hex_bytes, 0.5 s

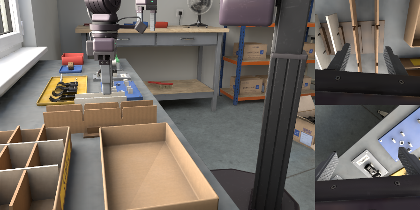R -44 66 1217, 0 100 0, -39 0 -92, 110. L -124 179 692, 1 100 0, 9 0 -100, 60. Base. Camera 298, 0 31 95, 100 -1 0

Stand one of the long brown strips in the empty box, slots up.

8037FB7FE80080080000075191794280F80267DC4A800800800
